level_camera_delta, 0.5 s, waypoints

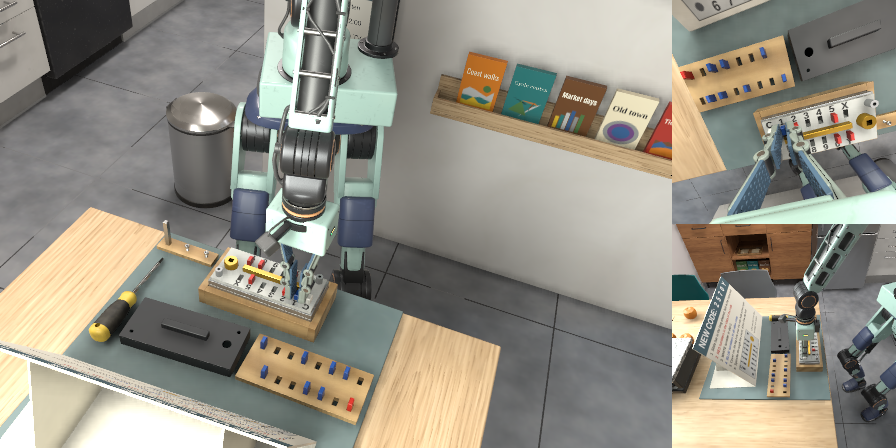R 7 777 673, 0 100 0, -94 0 34, 10. Base. Camera 864, 6 68 73, 100 -9 0

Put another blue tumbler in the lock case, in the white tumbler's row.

R466485453500500500503
